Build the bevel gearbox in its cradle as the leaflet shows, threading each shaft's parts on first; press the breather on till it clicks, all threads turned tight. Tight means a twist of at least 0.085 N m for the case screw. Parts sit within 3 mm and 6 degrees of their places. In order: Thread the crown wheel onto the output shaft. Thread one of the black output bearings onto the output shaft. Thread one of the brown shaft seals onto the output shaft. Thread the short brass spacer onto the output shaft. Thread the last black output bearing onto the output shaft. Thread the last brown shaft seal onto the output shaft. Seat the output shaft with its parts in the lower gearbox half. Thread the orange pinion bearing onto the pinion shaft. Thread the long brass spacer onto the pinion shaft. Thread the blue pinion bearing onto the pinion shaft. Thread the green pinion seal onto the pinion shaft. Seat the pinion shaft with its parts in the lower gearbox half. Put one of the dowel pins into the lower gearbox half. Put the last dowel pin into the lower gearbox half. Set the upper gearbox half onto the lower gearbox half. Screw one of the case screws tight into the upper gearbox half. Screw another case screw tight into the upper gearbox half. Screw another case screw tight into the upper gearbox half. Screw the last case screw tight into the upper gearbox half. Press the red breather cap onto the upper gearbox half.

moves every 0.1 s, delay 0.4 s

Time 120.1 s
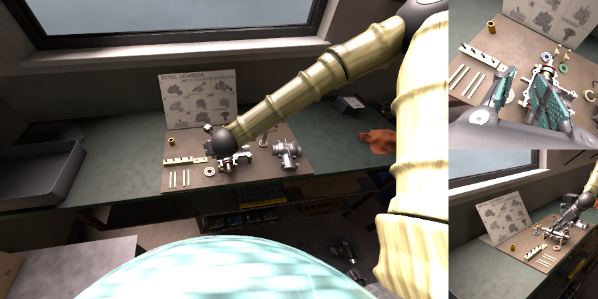C549 R491639375478577560594500534039e597525347 E498549

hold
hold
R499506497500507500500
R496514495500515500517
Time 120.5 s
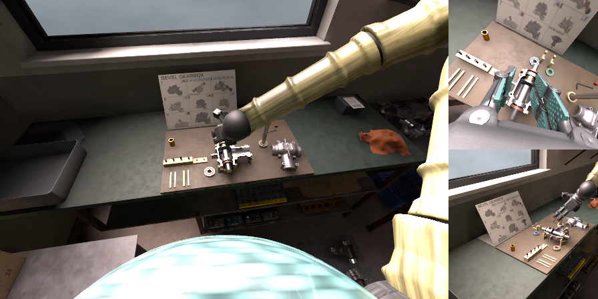C549 R498630380477577560594500535039e607515338 E498549

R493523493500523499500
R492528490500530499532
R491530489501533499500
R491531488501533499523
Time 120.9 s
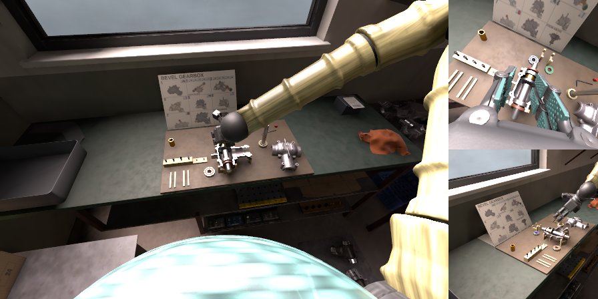C549 R497632379482577562596500528039e605516340 E498549

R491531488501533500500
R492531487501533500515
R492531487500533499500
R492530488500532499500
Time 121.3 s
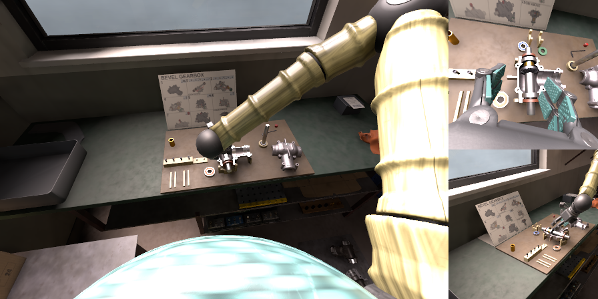C549 R494644375510577563599500484077e586526351 E498549

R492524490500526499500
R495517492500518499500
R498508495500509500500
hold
